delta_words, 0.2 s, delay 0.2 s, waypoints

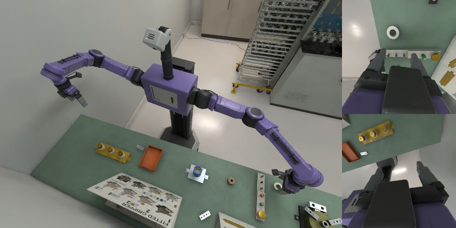R -577 632 568, 0 100 0, -89 0 47, 94. L 518 902 162, -1 100 0, -52 0 -85, 70. Base. Camera 1021, -5 81 58, 100 7 0

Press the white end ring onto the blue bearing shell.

R right 0 L right 39 down 37 away 7 ccw 5 tipright 1 B500500500
